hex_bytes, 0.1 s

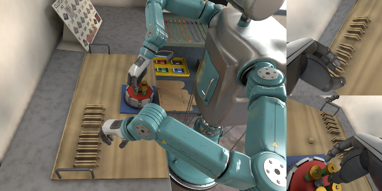R 17 587 618, -1 100 -4, -72 -3 -69, 8, tips 3 30 125, 31 62 126, 6 44 74. L -44 576 336, 0 100 -1, 91 0 -41, 25, tips 15 -27 124, 24 -67 125, 6 -67 125. Base. Camera 1552, 6 72 69, 100 -8 0

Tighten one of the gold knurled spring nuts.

800800800800800800FFF8278268037E57DF7FD800800800800800800800800800BBE800800800800800800800800800800800800
